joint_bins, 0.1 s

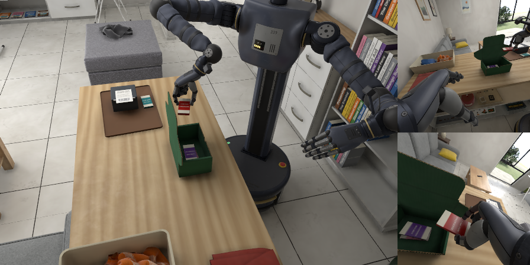R joints 107 34 -112 116 66 -96 145, 523 -169 193, 17 10 -98, 50 -87 0, 26, tips 16 19 124, 16 74 126, 6 45 63, -10 43 56, -22 42 51. L joints 52 54 -20 72 103 -89 -19, 562 361 264, -18 -47 -86, -81 57 -14, 96, tips 15 12 123, 21 -106 124, 4 -106 125, -13 -107 122, -28 -104 102. Torso joints 692. Base. Camera 1366 372 927, -65 -36 -67, -51 86 3

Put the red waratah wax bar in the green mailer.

122 120 127 116 121 137 119 27 128 128 128 128 128 128 128 128 128 128 128 128 128 128 128 128 128 128 128 128 128 128 255 128 128 128 128 128 128 128 128 128 128 128 128 128 128 128 128 128 128 128
